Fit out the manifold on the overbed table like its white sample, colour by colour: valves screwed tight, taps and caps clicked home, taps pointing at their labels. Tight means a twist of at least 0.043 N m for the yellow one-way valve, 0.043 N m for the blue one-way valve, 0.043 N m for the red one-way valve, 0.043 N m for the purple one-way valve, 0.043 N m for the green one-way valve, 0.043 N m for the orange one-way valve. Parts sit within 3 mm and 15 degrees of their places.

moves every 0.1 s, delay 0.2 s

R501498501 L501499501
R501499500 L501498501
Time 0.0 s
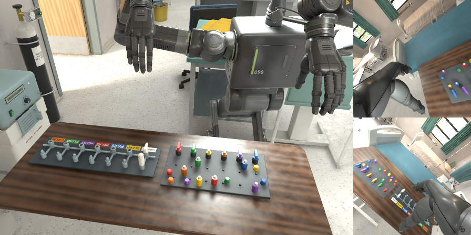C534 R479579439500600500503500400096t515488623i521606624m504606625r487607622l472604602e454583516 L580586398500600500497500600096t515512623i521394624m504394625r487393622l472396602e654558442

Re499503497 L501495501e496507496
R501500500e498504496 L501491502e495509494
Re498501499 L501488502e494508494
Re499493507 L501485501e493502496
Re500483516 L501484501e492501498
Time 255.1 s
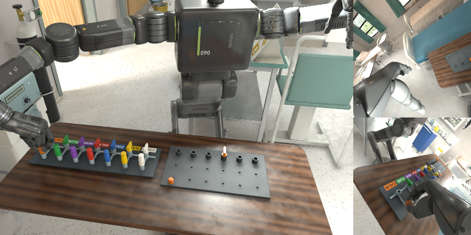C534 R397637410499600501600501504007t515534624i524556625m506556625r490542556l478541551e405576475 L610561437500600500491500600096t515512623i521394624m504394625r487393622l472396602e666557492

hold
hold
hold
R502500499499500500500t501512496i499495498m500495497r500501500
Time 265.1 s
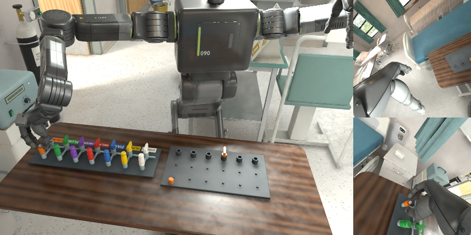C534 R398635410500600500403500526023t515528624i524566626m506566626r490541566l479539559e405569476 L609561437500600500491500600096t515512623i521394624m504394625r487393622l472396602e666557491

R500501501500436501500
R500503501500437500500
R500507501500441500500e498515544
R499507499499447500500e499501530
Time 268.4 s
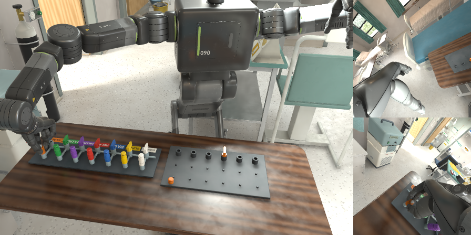C534 R397638410500600501512499599007t515535624i524556625m506557625r490542556l478542551e417575455 L609561437500600500491500600096t515512623i521394624m504394625r487393622l472396602e666557491

R501499501499564500500
R501499500500564500500
R501500500500563500500
R501499500499563500500t507519493m499489494r500501499
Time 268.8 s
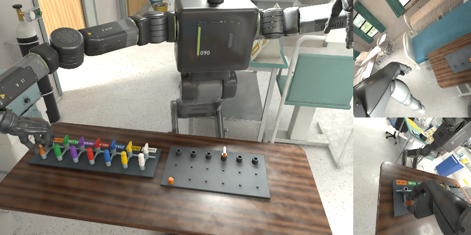C534 R397638410500600501583500556006t512535624i524556625m506557626r490542556l478542551e414577459 L609561437500600500491500600096t515512623i521394624m504394625r487393622l472396602e666557492

R501499500499563500500
R502498499499545500500t512518494m500487494
R502498498499523500500
Rt517517495i498496499m499485493
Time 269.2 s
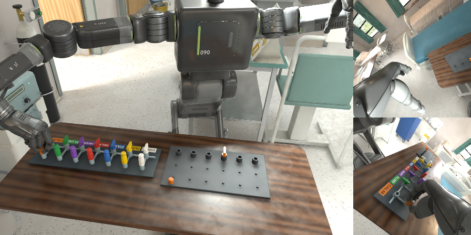C534 R397638411500600501598500478003t506538622i524552624m505559626r490543556l478542551e402576482 L609561438500600500491500600096t515512623i521394624m504394625r487393622l472396602e666557492

Rt518517494
Rt519518494i498495498
R501498498500500500500t512511497i499497498m500492496
Rt502502500i500499500m501500500
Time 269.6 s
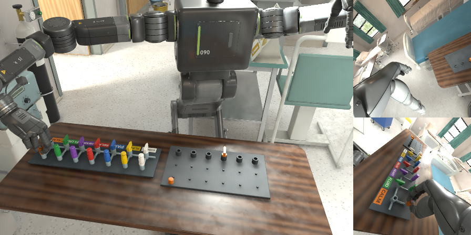C534 R397638411500600500595500467002t506537623i524552624m504557626r490543556l478542551e401577484 L609561438500600500491500600096t515512623i521394624m504394625r487393622l472396602e666557492

R501498498500501500500t499499500i500501500m501502500
R501498498500500500500t500498500i499501500m501502500
R501494498500499500500t501498500i499502500m501503500
R502485499500498501500t501498500i500502500m501503500
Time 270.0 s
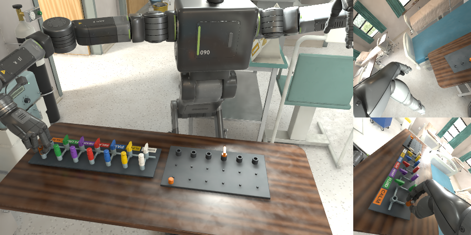C534 R397638410501600500594499466005t505536623i525554625m505559626r490543556l478542551e401577484 L609561438500600500491500600096t515512623i521394624m504394625r487393622l472396602e666557492

R509476499500493501500t504492501i500509500m500507500r500499502l500499502
R527472501500481500500t506492501i500512500m500506500r500499503l501498503
R546475501500469500500t507494501i499509500r500498507l501498505
R560484500500460500500t505498501l500499504
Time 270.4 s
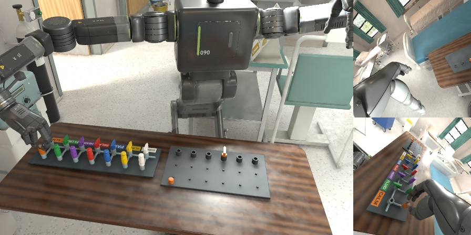C534 R401631410501600500597499476021t509529624i525563625m506566626r490542558l478541553e401575483 L609561437500600500490500600096t515512623i521394624m504394625r487393622l472396602e666557492

R566493500500455500500t503500500r500499503
R568499500501454500500t502500500r500500502l500500502
R568500500501453500500r500500502
R568499500501454500500r500500502l501500502e522492461
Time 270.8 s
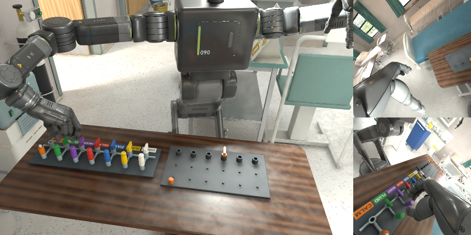C534 R425627410500600500595500532025t514527624i524567625m506567626r490540563l478539557e405574474 L609561437500600500490500600096t515512623i521394624m504394625r487393622l472396602e666557492

R568499501500454500500r500500502e526491459
R568499501500454500500e531490458
R568499501500453500500l500500501
R567499501501454500500
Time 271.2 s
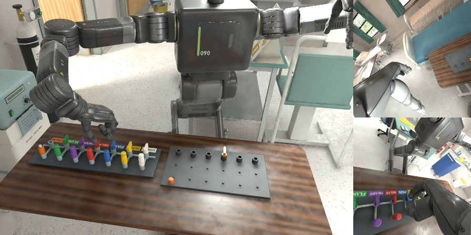C534 R451627410500600500558500582025t515527624i524567625m506567626r490540565l479539559e415571458 L609561437500600500491500600096t515512623i521394624m504394625r487393622l472396602e666557491

R567499501501455499500
R568499501500455499500e555483459
R568499500500454499500e564473462
R567498501500454500500e570468469
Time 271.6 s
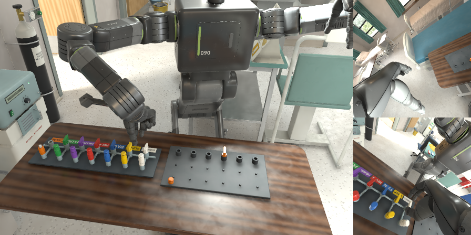C534 R477627410500600501500499600025t515527624i524567625m506567626r490540566l479539560e433568441 L610562437500600500490500600096t515512623i521394624m504394625r487393622l472396602e666557491

R567499501500454500500e575474474
R567499501500454500500e574480482
R567499501500454499500e570493486
R567499502500454499500
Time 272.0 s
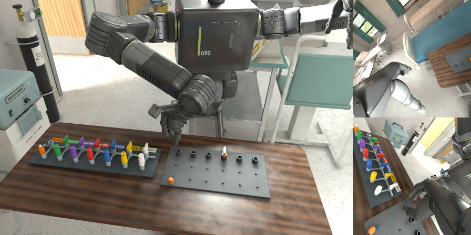C534 R503627410499600500442499581025t515527624i524567625m506567626r490540566l479539560e461557431 L610562437500600500491500600096t515512623i521394624m504394625r487393622l472396602e666557491

R564501502500456499500
R560508501499458499500
R549515501499465499500
R530519501500478499500
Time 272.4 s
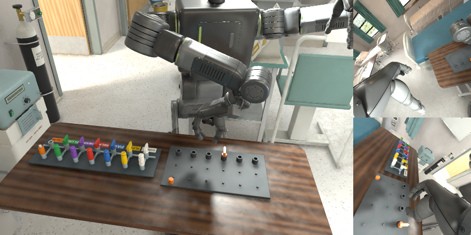C534 R526628410499600501409499541025t515527624i524567625m506567626r490540566l479539560e480557428 L610562437500600500490500600096t515512623i521394624m504394625r487393622l472396602e666557491

R512518501500490500500
R501510501
R499503501
hold
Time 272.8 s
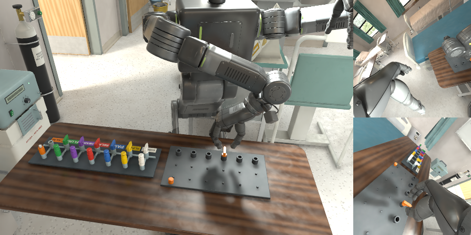C534 R537635410499600500401499515025t515527624i524567625m506567626r490540566l479539560e494562428 L610562437500600500491500600096t515512623i521394624m504394625r487393622l472396602e665557491

R499499501
hold
hold
hold
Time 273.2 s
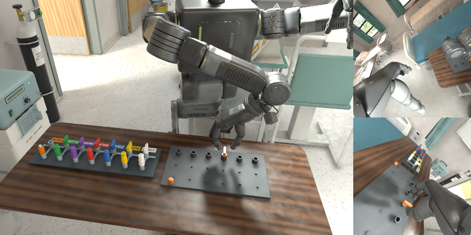C534 R537635410499600500401499515025t515527624i524567625m506567626r490540566l479539560e494562428 L610562437500600500491500600096t515512623i521394624m504394625r487393622l472396602e666557491

R497498501
R497498501
hold
hold
R499503501t500502500i500499500m500496499
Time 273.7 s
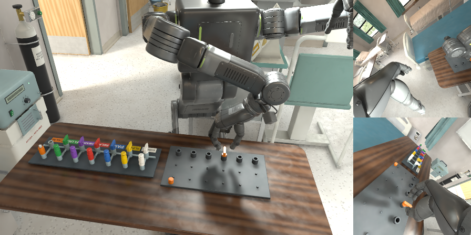C534 R536635410499600500401499515025t515527624i524567625m506567626r490540566l479539560e493562428 L610562437500600500491500600096t515512623i521394624m504394625r487393622l472396602e666557491

R499508501t500504500i500497500m500494499
R499511501i500497501
R499511501t500504500i500497500m500495500
R499508501t500504500i500496500m500496500
R499506501i500495500m500496500
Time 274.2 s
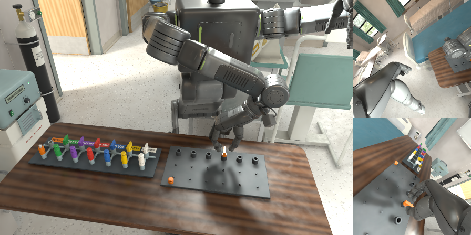C534 R536638410499600500401499515018t515530624i524564625m506562625r490540566l479539560e494564428 L610562437500600500491500600096t515512623i521394624m504394625r487393622l472396602e666557491

Rt500504500m500496500
Rt500504500i500495500m500496500
Rt500504500i500495500m500496500
Rt500499500i500495500m500498500
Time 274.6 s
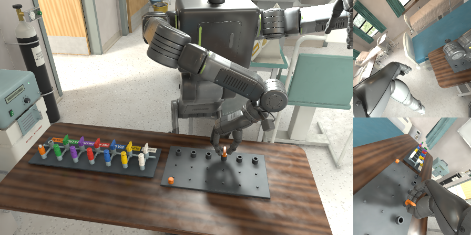C534 R536640410499600500401499515008t515535624i524559625m506556625r490540566l479539560e494565428 L610562437500600500491500600096t515512623i521394624m504394625r487393622l472396602e666557491

Rt501504499i499498499m500498499
R499497501500501499500t501513496i499496498m500495497r500500498l500500498
R499489501t502520493i498493497m500492496r500500497
R496478501t502520492i498492496l501500497
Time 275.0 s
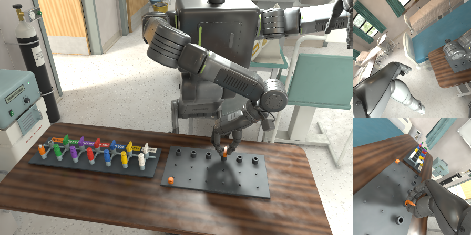C534 R536640410499600500401499515005t515535624i524556626m506555625r490540566l479539560e494565428 L610562437500600500491500600096t515512623i521394624m504394625r487393622l472396602e666557491

R483467502i498491496m499490495r500500497
R467464503t502519493r500500497l501501498
R449474505r500500497l501500498e452475503
R438487506r500500497l500500498e449474507
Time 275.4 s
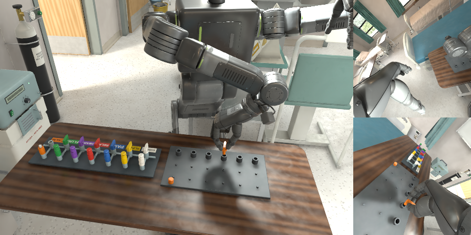C534 R535633410500600500401500516003t515538624i523556625m507555625r490540562l479539557e491561428 L610562437500600500491500600096t515512623i521394624m504394625r487393622l472396602e666557491

R433497507500500501500e446476511
R432498507r500501497l500500498e445481514
R433499507
R433499507
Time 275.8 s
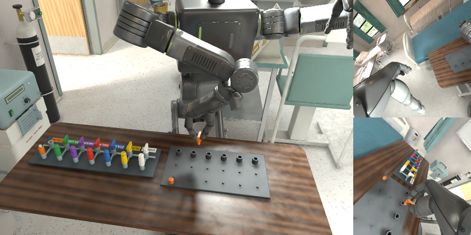C534 R510627412500600499401500516003t515538624i523556625m506555625r491540559l479540554e465549432 L610562437500600500491500600096t515512623i521394624m504394625r487393622l472396602e666557491

R432499507r499501499l500501499
R432500507
R432499507e444501532
R433499507r500501499l500501499e445509535
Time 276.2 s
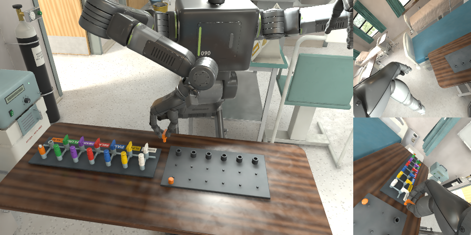C534 R484627415500600500401500516003t515538624i523556625m506555625r490541557l479540552e442548441 L610562437500600500491500600096t515512623i521394624m504394625r487393622l472396602e666557491

R433499507e446511540
R432500507
R432499506
R433499506
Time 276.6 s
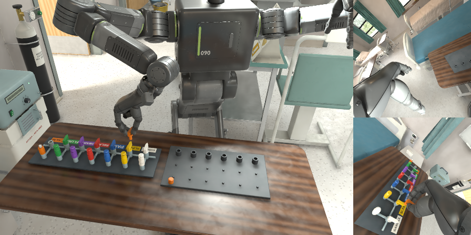C534 R458627417500600500401500516003t515538624i523556625m506555625r490542556l478542551e421552456 L610562437500600500491500600096t515512623i521394624m504394625r487393622l472396602e666557491

R434499506
R433499506500499501500e467534549
R434499506e471538550
R434500506e478538545
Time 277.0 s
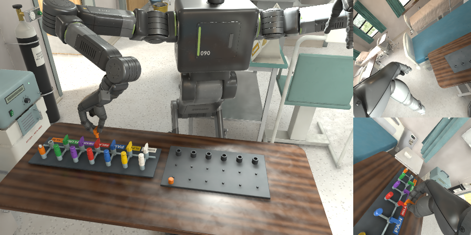C534 R432627420500600500401500516003t515538624i523556625m506555625r490542556l478542551e406562475 L610561437500600500491500600096t515512623i521394624m504394625r487393622l472396602e666557491

R437502505
R443506505
R460512503
R479515501
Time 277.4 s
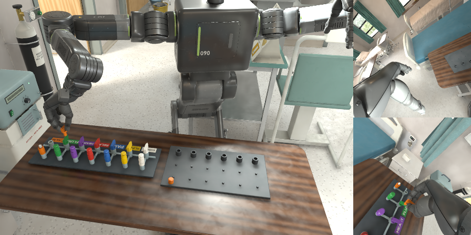C534 R407628422500600500401500515003t515538624i523556625m506555625r490542556l478542551e399575491 L609561437500600500491500600096t515512623i521394624m504394625r487393622l472396602e666557491

R493511499
hold
hold
hold
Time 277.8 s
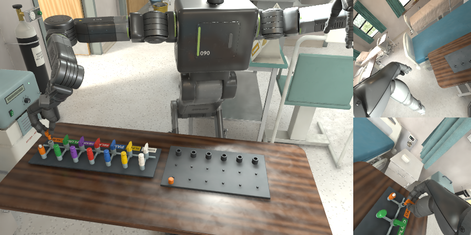C534 R399633423500600500401500515003t515538624i523556625m506555625r490542556l478542551e399577494 L609561437500600500491500600096t515512623i521394624m504394625r487393622l472396602e666557491

hold
Rt501518493i499492498r500501500
hold
R502499499
R503499499
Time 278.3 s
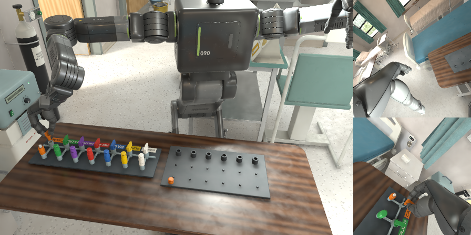C534 R399633423500600500401500515003t515538624i524556625m506555625r490542556l478542551e399577494 L609561437500600500491500600096t515512623i521394624m504394625r487393622l472396602e666557491

hold
hold
hold
R500503499500498500500
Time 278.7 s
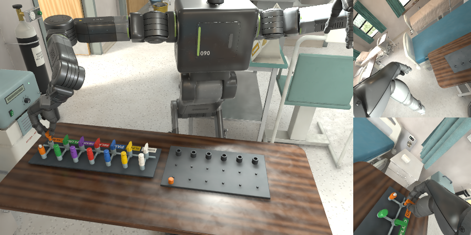C534 R399633423499600500401499515003t515538624i524556626m506555625r490543556l478542551e399577493 L609561437500600500491500600096t515512623i521394624m504394625r487393622l472396602e666557491

R499506499500496500500
R499510500500496500500
R500510500
R501509500
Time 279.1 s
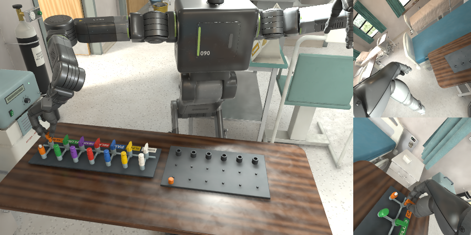C534 R399634423500600500401500512003t515538624i524556626m506555625r490543556l478542551e399577493 L609561437500600500491500600096t515512623i521394624m504394625r487393622l472396602e666557491

R501507500
R500508500
R499510500
R498513500
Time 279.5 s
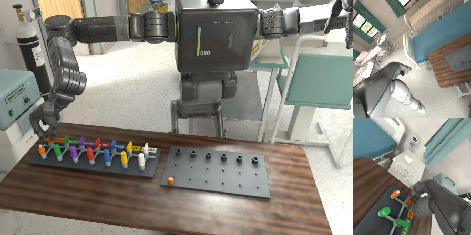C534 R399638423499600500401499510003t515538624i524556626m506554625r490543556l478542551e399577494 L609561438500600500491500600096t515512623i521394624m504394625r487393622l472396602e666557491

R498516500
R497515500t503519493i498491496m499491496
R497515500
hold
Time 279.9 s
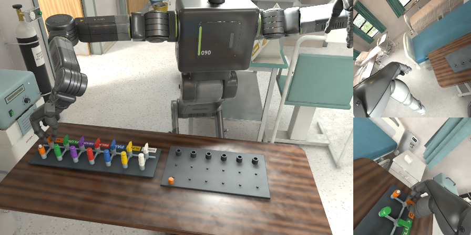C534 R399639423499600499401499510003t514538624i524556625m506554624r490543556l478542551e399577493 L610561438500600500491500600096t515512623i521394624m504394625r487393622l472396602e666557491

hold
hold
R498510501t502514495i499493498m500493497
R499506501t501505498i500498499m500498499
R500502500t500499500i500501500m500501500
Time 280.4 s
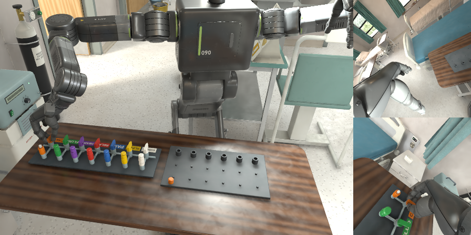C534 R399639423499600499401499510003t514537624i524556625m506554624r490543556l478542551e399577493 L610562438500600500491500600096t515512623i521394624m504394625r487393622l472396602e665557491

R501498500t500499500
R501497500t500499500i500502500m500502500
R501495500t500498500i500502500m500502500
R502486500t500495500i500506500m500507500r500499501l500499501
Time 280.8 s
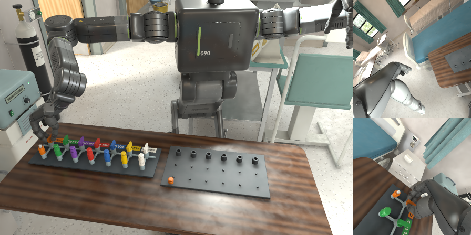C534 R399638423500600500401500510006t514535624i524557625m506556625r490543556l478542551e399577494 L609561437500600500491500600096t515512623i521394624m504394625r487393622l472396602e666557491

R506476498t501488500i500511500m500512500r500499502l500499504
R522471492500498500500t501490500i500510500m500511500r500498506l500499503
R539474485500495500500r500499504l501499505
R555482478500493500500m500503501l501499504
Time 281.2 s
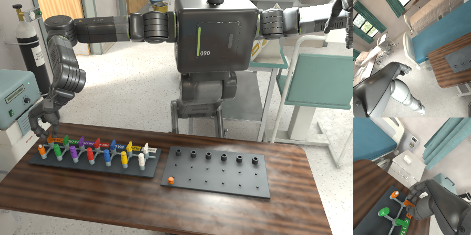C534 R400633422500600500401500510024t514527624i524566625m506565625r490542558l478541554e399576493 L609561438500600500490500600096t515512623i521394624m504394625r487393622l472396602e666557491

R562492476500493500500t500499501r500498503l501499504
R567498474501492500500i500501500r500498503l500500502
R566500475500492500500r500499503l500500502
R565500475500492499500e531479449
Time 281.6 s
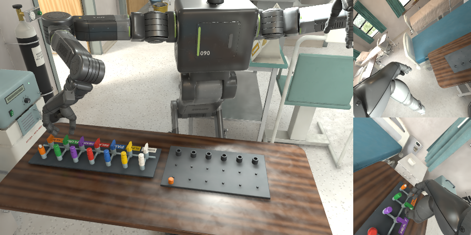C534 R421627414499600499400499502032t515523624i524570625m506570625r490540563l479539558e405568476 L609561437500600500491500600096t515512623i521394624m504394625r487393622l472396602e666557491

R565499476500492499500r500501501
R564498476500492500500r500501501
R565499476500492500500
R564500475500492499500
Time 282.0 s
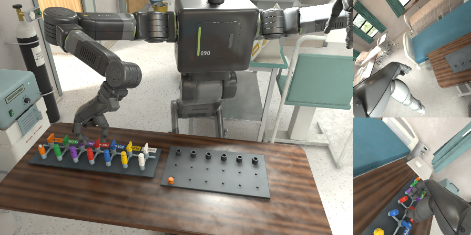C534 R446627405499600500400499491033t514523625i524570625m506570625r490540565l478539560e418561456 L610561437500600500491500600096t515512623i521394624m504394625r487393622l472396602e666557491

R564499475500492499500
R564499476500492499500e551494465
R564500477500492500500
R561505478499493500500
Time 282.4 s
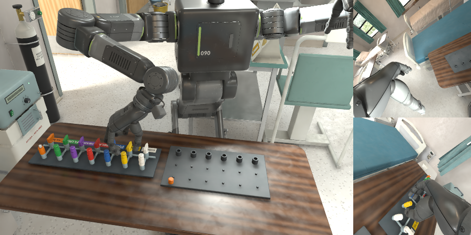C534 R471627395499600500402499481033t514523625i524570625m506570625r490540566l478539560e436559441 L610562437500600500491500600096t515512623i521394624m504394625r487393622l472396602e666557491

R554512480499494499500
R536518487499495499500
R517520494
R503513499
